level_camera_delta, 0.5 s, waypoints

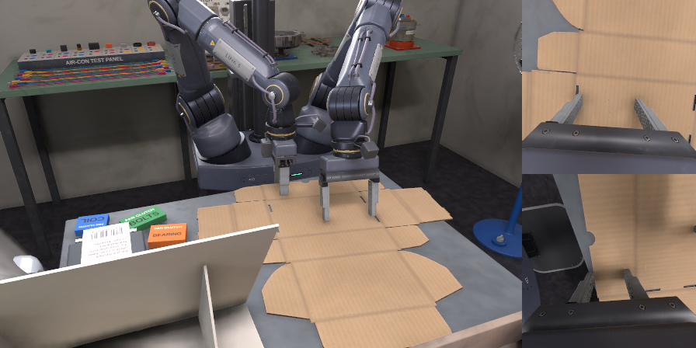R 45 481 849, 1 100 -6, 16 -6 -99, 51. L 182 478 724, 4 96 -27, -99 0 -16, 90. Base. Camera 495, 0 47 88, 100 1 0

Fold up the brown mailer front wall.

R501495492498500500499 L500519502502500500500 B500500500
